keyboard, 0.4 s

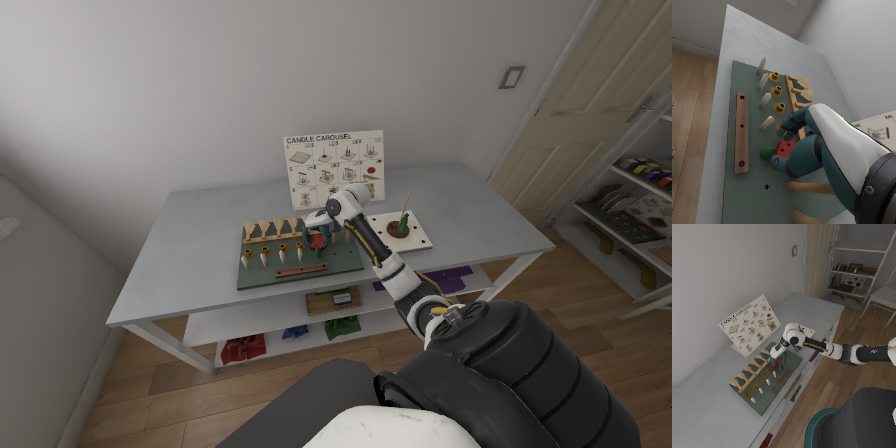R -54 584 479, -3 100 -8, -94 0 33, 32, tips 15 24 124, 24 70 126, 6 70 125, -10 40 66, -21 39 59. Base. Head -36 45. Camera 683, 1 72 69, 100 -1 0

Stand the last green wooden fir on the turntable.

> d1 f28 s1
